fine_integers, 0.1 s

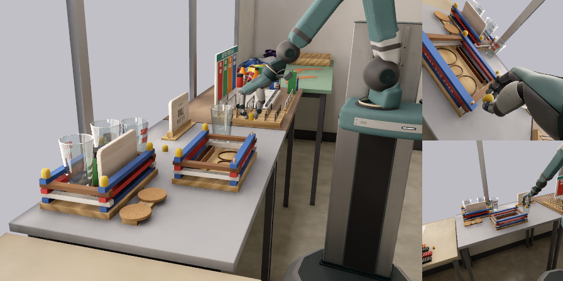R 247 -377 950, 0 0 -100, 41 -91 0, 16, tips 15 30 124, 24 61 126, 6 60 125. Base. Camera 1518 76 1312, -86 -40 -32, -43 90 1
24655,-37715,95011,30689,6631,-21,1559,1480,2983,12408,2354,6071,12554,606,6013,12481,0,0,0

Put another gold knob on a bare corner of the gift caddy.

25725,-36577,92404,30600,7032,-20,13,1580,3583,12308,2354,5771,12454,608,5929,12441,-2,0,0
